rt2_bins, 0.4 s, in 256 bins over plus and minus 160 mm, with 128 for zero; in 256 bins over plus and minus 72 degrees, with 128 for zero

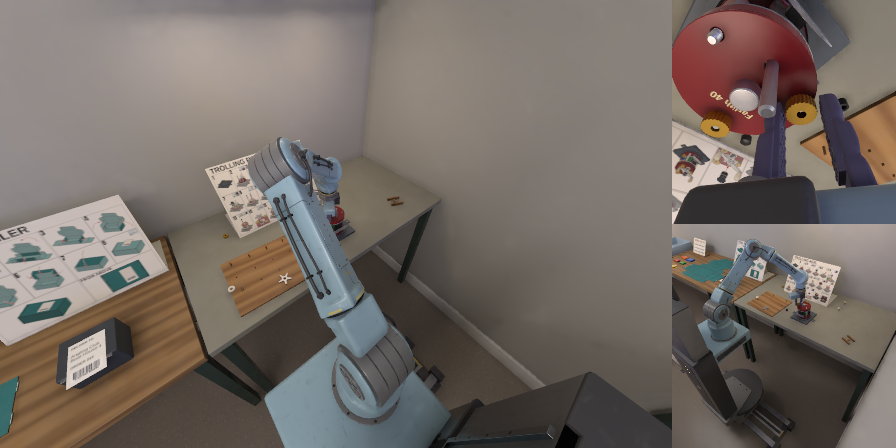R 550 -248 916, 0 0 -100, -84 54 0, 25. Base. Camera 5 135 1512, 57 -44 -70, -61 -79 0

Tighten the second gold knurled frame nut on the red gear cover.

0 129 136 128 128 128 214 166 128 128 128
